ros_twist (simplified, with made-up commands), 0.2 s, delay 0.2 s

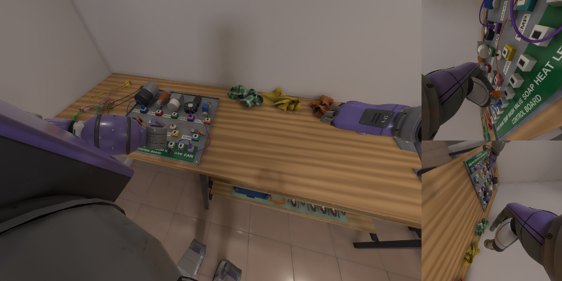R 516 -141 1121, 75 6 -66, -8 100 -1, 13, tips 15 27 124, 15 67 125, 6 44 74, -10 40 66. L 337 477 907, -18 69 -70, -97 -25 0, 4, tips 16 -33 125, 15 -60 126, 7 -44 66, -10 -42 59. Base. Head 28 52. Camera 96 35 1406, 54 29 -79, 47 -88 0

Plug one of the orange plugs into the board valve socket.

right_twist: {linear: {x: 0.000, y: 0.000, z: 0.000}, angular: {x: 0.00, y: 0.00, z: 0.00}}
right_gripper: {position: 0.013}
right_thumb: {thumb_x: 0.000, thumb_y: 0.000, thumb_z: 0.000}
right_index: {index_x: 0.000, index_y: 0.000, index_z: 0.000}
right_middle: {middle_x: 0.000, middle_y: 0.000, middle_z: 0.000}
right_ring: {ring_x: 0.000, ring_y: 0.000, ring_z: 0.000}
left_twist: {linear: {x: 0.000, y: -0.002, z: -0.016}, angular: {x: 0.01, y: 0.00, z: -0.03}}
left_gripper: {position: 0.000}
left_thumb: {thumb_x: 0.000, thumb_y: 0.000, thumb_z: 0.000}
left_index: {index_x: 0.000, index_y: 0.000, index_z: 0.000}
left_middle: {middle_x: 0.000, middle_y: 0.000, middle_z: 0.000}
left_ring: {ring_x: 0.000, ring_y: 0.000, ring_z: 0.000}
cmd_vel: {linear: {x: 0.000, y: 0.000}, angular: {z: 0.00}}
head: {pan: 0.00, tilt: 0.00}
